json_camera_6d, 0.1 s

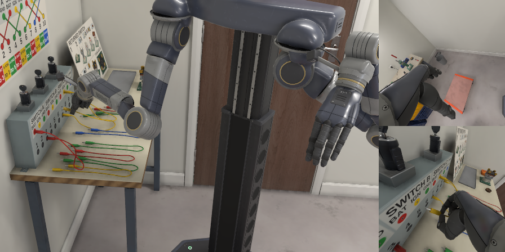R -465 -54 1597, -46 78 42, -7 -50 86, 0, tips 16 38 106, 19 53 108, 7 45 63, -10 43 56, -22 42 51. L 297 45 909, -5 86 50, 58 -39 72, 96, tips 15 12 123, 21 -106 124, 4 -106 125, -13 -107 122, -28 -104 102. Base. Camera 885, 5 -86 -50
{"right": {"position": [-0.465, -0.054, 1.597], "rotation": [-0.886, -0.366, -0.285, -0.071, -0.500, 0.863], "gripper": 0.000, "thumb": [0.016, 0.038, 0.106], "index": [0.019, 0.053, 0.108], "middle": [0.007, 0.045, 0.063], "ring": [-0.010, 0.043, 0.056], "little": [-0.022, 0.042, 0.051]}, "left": {"position": [0.297, 0.045, 0.909], "rotation": [-0.813, -0.325, 0.483, 0.580, -0.386, 0.718], "gripper": 0.096, "thumb": [0.015, 0.012, 0.123], "index": [0.021, -0.106, 0.124], "middle": [0.004, -0.106, 0.125], "ring": [-0.013, -0.107, 0.122], "little": [-0.028, -0.104, 0.102]}, "base": [0.000, 0.000, 0.000]}

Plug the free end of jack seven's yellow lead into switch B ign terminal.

{"right": {"position": [-0.473, -0.056, 1.586], "rotation": [-0.888, -0.405, -0.217, 0.016, -0.499, 0.867], "gripper": 0.000, "thumb": [0.018, 0.048, 0.101], "index": [0.021, 0.043, 0.102], "middle": [0.007, 0.045, 0.063], "ring": [-0.010, 0.043, 0.055], "little": [-0.021, 0.041, 0.051]}, "left": {"position": [0.297, 0.045, 0.909], "rotation": [-0.813, -0.325, 0.483, 0.580, -0.385, 0.718], "gripper": 0.096, "thumb": [0.015, 0.012, 0.123], "index": [0.021, -0.106, 0.124], "middle": [0.004, -0.106, 0.125], "ring": [-0.013, -0.107, 0.122], "little": [-0.028, -0.104, 0.102]}, "base": [0.000, 0.000, 0.000]}
